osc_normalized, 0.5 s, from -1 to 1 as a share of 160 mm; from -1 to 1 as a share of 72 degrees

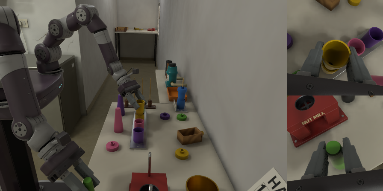R 443 -498 91, 71 -28 -64, -37 -93 0, 29. L 558 -27 107, 58 -50 -64, -65 -76 0, 43. Base. Camera 581 -889 519, -1 92 -39, 100 2 2

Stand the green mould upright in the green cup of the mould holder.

[0.002, 0.002, 0.004, 0.000, 0.000, 0.000, 0.49, -0.004, -0.002, -0.001, 0.000, 0.000, 0.000, -0.19, 0.000, 0.000, 0.000]
